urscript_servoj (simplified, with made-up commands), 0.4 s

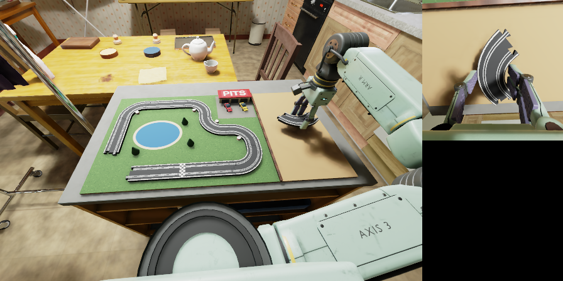R joints 87 103 -84 87 -78 96 -85, 640 -373 908, 0 0 -100, 100 -6 1, 59. Torso joints 606. Base. Head -4 52. Camera 231 -5 1328, 61 -4 -79, -7 -100 0
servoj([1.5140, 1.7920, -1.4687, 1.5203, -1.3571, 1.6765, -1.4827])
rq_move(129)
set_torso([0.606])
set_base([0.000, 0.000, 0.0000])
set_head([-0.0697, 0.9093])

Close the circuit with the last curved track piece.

servoj([1.5476, 1.8317, -1.4174, 1.8082, -1.2811, 1.6530, -1.1167])
rq_move(144)
set_head([-0.0681, 0.9086])
